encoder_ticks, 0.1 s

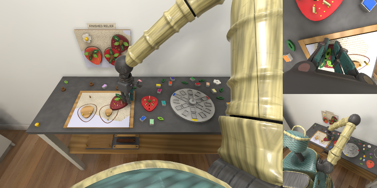R joints 133 27 31 121 113 45 24, 625 -148 47, 1 0 -100, -64 77 -1, 18. Torso joints 562. Base. Head -22 46. Camera 124 -31 612, 65 -26 -72, -37 -93 0
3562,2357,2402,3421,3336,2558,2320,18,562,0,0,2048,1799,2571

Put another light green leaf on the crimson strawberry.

3557,2356,2399,3421,3332,2553,2322,11,562,0,0,2048,1799,2571
